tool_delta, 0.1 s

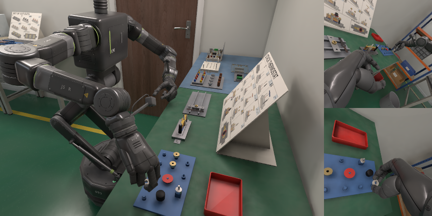R -36 429 367, 0 100 0, 65 0 -76, 12, tips 16 32 125, 24 58 125, 7 59 126, -10 41 60, -21 40 54. L -8 421 850, -67 21 -72, -73 0 68, 19, tips 15 -23 125, 15 -71 125, 6 -44 74, -10 -40 66, -21 -39 60. Base. Camera 491, 1 50 87, 100 -1 0

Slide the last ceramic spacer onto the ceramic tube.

R545475478500500491488t500507498i499498500m500496498r500500501l500501499 L500500500500500500501t500500500i499500500m500500501r500499500l500500500 B500500500
